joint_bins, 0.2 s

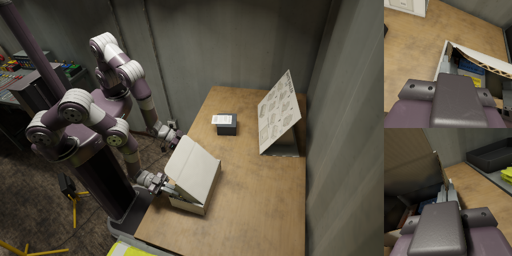R joints -27 63 74 51 33 -94 11, 475 -116 111, 99 -11 -6, -11 -99 -10, 6. L joints -22 25 85 69 24 -57 6, 478 103 138, 85 3 -53, 9 -99 10, 2. Torso joints 844. Base. Camera 802 -521 928, -34 66 -67, 93 35 -13

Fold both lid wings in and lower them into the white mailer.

130 128 129 128 126 127 128 1 127 127 128 130 129 128 128 54 128 128 128 128
